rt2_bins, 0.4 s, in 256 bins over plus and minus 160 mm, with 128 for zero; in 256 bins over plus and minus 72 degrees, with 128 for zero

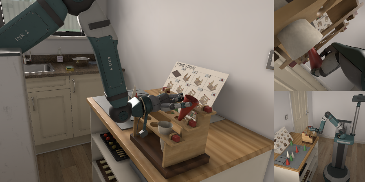R -74 -596 240, -72 -67 21, 68 -73 0, 30, tips 15 16 125, 15 77 126, 7 44 71. Base. Camera -538 -133 473, 83 -46 -31, -48 -88 4

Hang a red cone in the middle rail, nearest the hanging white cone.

0 131 131 125 130 127 129 184 128 128 128 128 128 128 128 128 128 128 128 128
